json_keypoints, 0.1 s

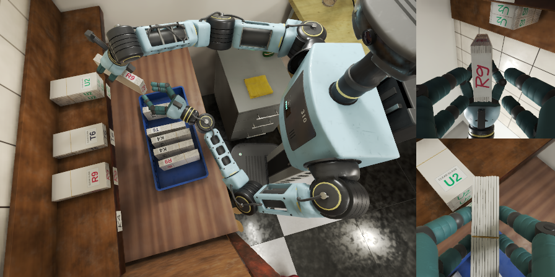R 708 -179 339, 58 -33 -75, -44 -89 6, 20, tips 19 -18 130, 19 19 131, -19 19 131, -19 -18 130. L 586 -116 278, 88 -42 23, 45 89 -7, 38, tips 19 27 131, 19 -27 131, -19 -28 131, -19 27 131. Base. Camera 374 262 857, 1 -34 -94, -100 -1 0
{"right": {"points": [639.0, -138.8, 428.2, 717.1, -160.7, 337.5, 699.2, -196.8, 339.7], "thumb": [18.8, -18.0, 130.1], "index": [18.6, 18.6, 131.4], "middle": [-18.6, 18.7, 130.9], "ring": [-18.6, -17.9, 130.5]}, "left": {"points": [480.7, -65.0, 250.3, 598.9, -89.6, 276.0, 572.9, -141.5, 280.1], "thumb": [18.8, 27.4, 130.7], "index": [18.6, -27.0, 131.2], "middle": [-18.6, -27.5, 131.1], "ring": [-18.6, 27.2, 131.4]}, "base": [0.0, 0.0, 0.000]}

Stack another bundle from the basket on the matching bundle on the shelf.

{"right": {"points": [639.7, -138.1, 428.9, 714.8, -167.3, 339.1, 703.3, -190.1, 340.5], "thumb": [18.7, 4.7, 119.3], "index": [18.6, -16.9, 110.7], "middle": [-18.6, -15.6, 111.3], "ring": [-18.6, 15.8, 111.5]}, "left": {"points": [486.1, -69.8, 252.5, 604.1, -95.0, 278.7, 577.9, -147.2, 281.5], "thumb": [18.8, 27.2, 130.6], "index": [18.6, -27.0, 131.1], "middle": [-18.6, -27.6, 131.1], "ring": [-18.6, 27.8, 130.7]}, "base": [-0.2, 0.0, 0.000]}
